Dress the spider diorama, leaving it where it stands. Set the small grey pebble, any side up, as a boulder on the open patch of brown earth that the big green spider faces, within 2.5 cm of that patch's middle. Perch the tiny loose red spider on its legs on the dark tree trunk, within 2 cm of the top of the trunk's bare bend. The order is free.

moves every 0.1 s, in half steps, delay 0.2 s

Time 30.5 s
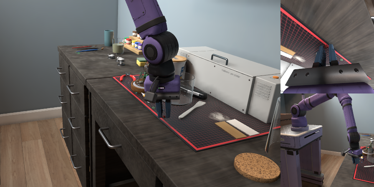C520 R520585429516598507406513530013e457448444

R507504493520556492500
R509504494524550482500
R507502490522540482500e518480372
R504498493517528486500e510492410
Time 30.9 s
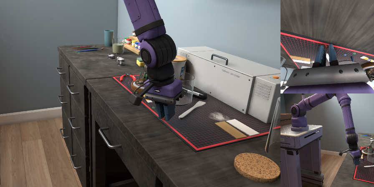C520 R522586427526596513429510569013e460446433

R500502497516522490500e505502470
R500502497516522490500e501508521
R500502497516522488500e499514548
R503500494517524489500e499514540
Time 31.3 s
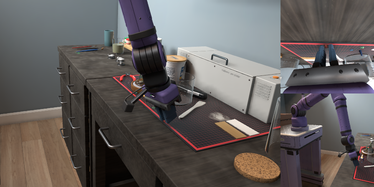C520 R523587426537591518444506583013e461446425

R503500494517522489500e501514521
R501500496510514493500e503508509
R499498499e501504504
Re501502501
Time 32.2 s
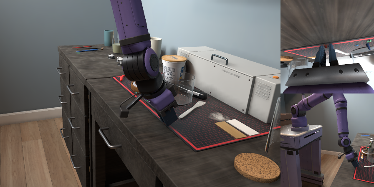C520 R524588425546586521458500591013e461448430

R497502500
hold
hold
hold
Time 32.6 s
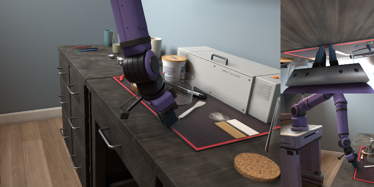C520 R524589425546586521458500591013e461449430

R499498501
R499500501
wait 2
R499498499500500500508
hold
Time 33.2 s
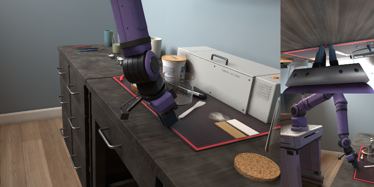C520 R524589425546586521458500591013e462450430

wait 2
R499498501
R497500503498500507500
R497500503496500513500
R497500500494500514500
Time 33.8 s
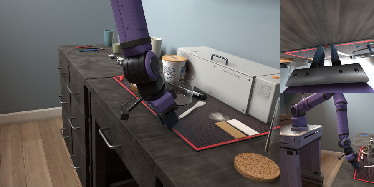C520 R524589425546586521458500591021e462449429

R499500501493500513500
R499498501496498513500e504498458
R497498503496498513500e502500470
R500500500494500511500
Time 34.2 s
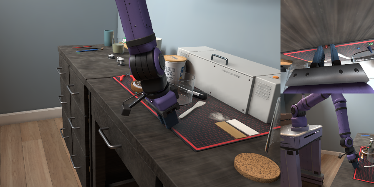C520 R524589425536592517458500591021e462448420

R500500500493500515500
R500500500491500520500
R499498504490500524500
R500500500487500527500
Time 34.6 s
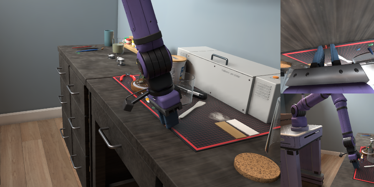C520 R524590425526596513457499590021e461451433

R499500501487500524500
R499498501
hold
hold
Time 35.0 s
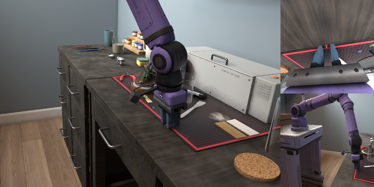C520 R524590425509599505458500591021e459458450

R497498500
hold
hold
hold
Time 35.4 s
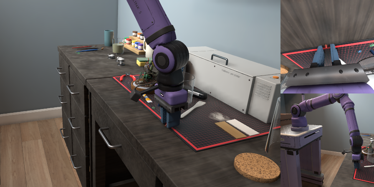C520 R524590425509599505458500591021e459458450

hold
R499498499
R499500499
hold
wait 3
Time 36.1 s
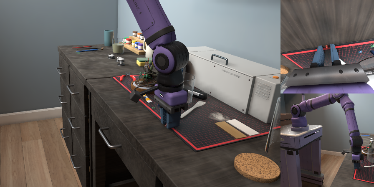C520 R524591425509599505458500591021e459459450

hold
hold
R499498501
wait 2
R499496501499500501497
hold
R499498501500500500497
hold
R497498500500500500497
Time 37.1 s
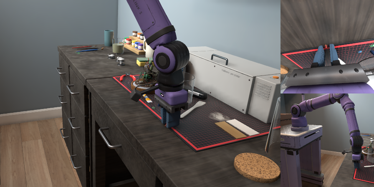C520 R524590425509600504458500591015e459459450

hold
R497496500500500500497
hold
R500496500500500497500
R497488500504500493500
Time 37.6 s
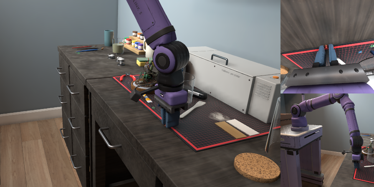C520 R524590425509600504458500591013e459459450

R493480498506500489500
R493482496506500486500
R492488497506500486500
R493490496507500485500
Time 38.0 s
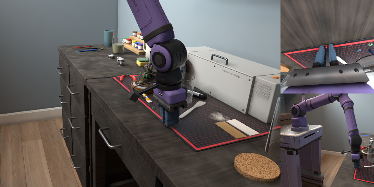C520 R524588425515599507458500591013e459453444

R494490497507500485500e505470436
R494490497507500485500e504476435
R492490500509500486500e504476424
R492488497509500486500e503480428
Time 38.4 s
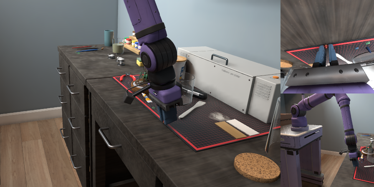C520 R523586425526596512458500591013e460446431

R492490497507500485500e501486449
R489490497507500482500e497494508
R487488496510500476500e495504561
R487488496513500471500
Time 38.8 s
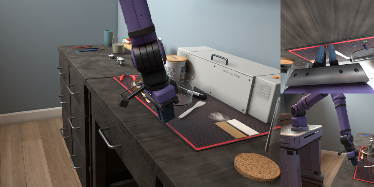C520 R521585424536592517458499591013e460443423

R489486491513500468500
R486486491518500464500
R478488491523500452500
R472492488526500441500
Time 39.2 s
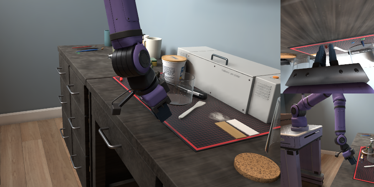C520 R518582423554580526458499591013e459446433

R469494485528500437500
R469500485528500437500
R468508484531500437500e538610427
R468514487528500442500e533608402
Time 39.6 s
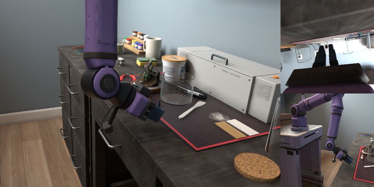C520 R513581420581545538458500591013e466461428

R472514488522500454500e521592396
R482510493517498469500e510566424
R490504498509498486500e503534463
hold
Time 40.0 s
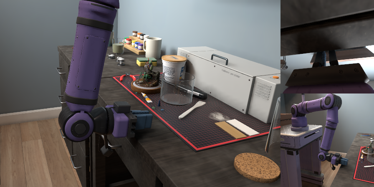C520 R507584417591505541459501591013e470479410

R499498501
hold
hold
hold
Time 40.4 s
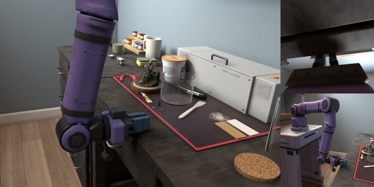C520 R507585417591501542458500591013e470480408

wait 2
R497504503e500506492
R497508503e500510480
R499506501e500510475
R499504501e499506476
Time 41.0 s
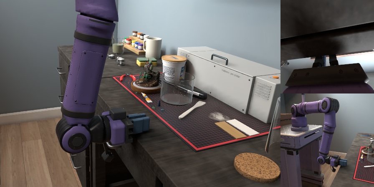C520 R507586417591501542458500591013e470481406

hold
hold
hold
R497498500500500500508
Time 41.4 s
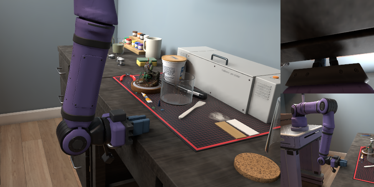C520 R507586418591501542458500591013e470482403

hold
hold
hold
hold
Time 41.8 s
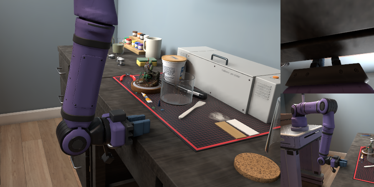C520 R507587417591501542458500591021e470482403

hold
hold
hold
R499498499
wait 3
R497484500497500500503e497484480
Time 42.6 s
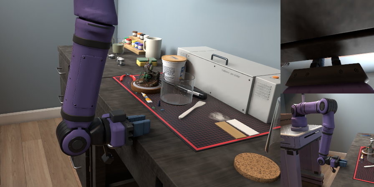C520 R507587417591501542458500591021e470482403

R497472500491500503500e493464465
R500468500473498509500e489432469
R500470503452496519500e486406511
R499468501440492524500
R499470501437488524500
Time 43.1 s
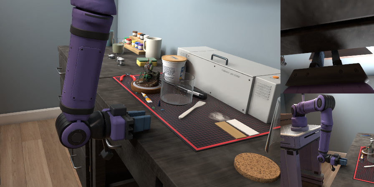C520 R507582417590511542457511590024e468468400

R499478501437482519500
R499490501438476510500
R497496500439472506500
R497496500439470506500
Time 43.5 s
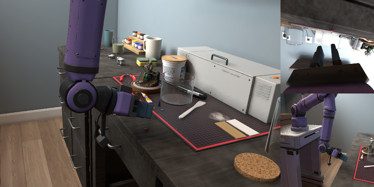C520 R507577417581544538444542571024e463451417

R497496500439466506500
R496496501443462508500
R494498500445460509500
R496498499448458509500
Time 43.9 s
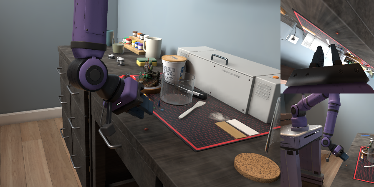C520 R506577417570564533428563530024e459445433

R494498500449454510500
R494498500453452512500
R496500501456450512500
R496500499459450512500
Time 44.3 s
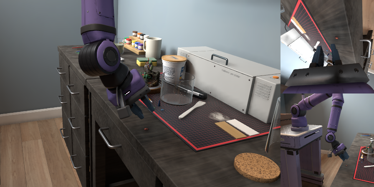C520 R505577417554580526422559480024e455443446

R496500499462446512500
R496502499463442511500
R496502499466442511500
R494502500469440511500
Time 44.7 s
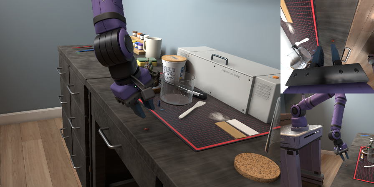C520 R505577416538591518435540435024e452444453

R494504500473438512500e494520531
R494504500474438514500e495526532
R497504500477438514500e497526528
R496506499480438517500e500528525
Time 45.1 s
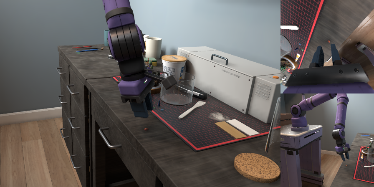C520 R504579416522597511470518406024e451447460

R496506499483436517500e500530525
R496506499486440517500
R497504500490448515500
R497502500493462513500
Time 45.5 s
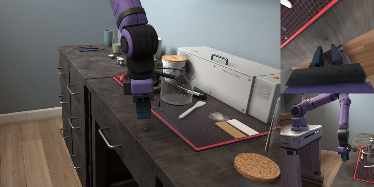C520 R504580416507600504516503401024e451453465

R497500500496480507500
hold
hold
R500514500500496500496
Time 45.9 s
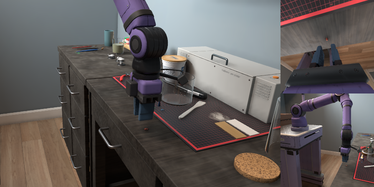C520 R504581416499600500539500408024e451455466

R500530500499494499500
R497540500499496499500
R497538500499498501500e510536502
R499530499e508532503
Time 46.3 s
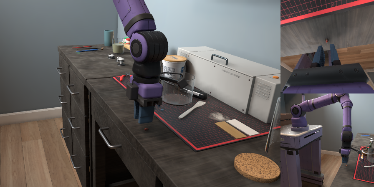C520 R504586416499600499541500409020e453459465

R499520501e506520500
R499510501e504508499
Re500504500
hold
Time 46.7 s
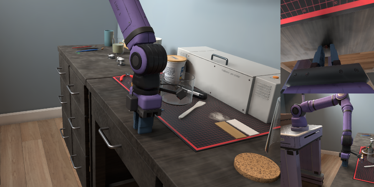C520 R504592416498600499542500409020e454464465

hold
R497502500500500500497
hold
R497502500500500500497
hold
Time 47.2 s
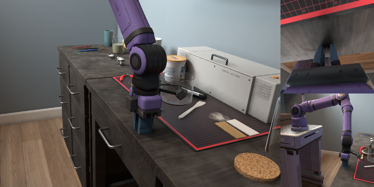C520 R504592416498600499542500409018e454463465

R497502500500500500497
hold
R497502500500500500497
hold
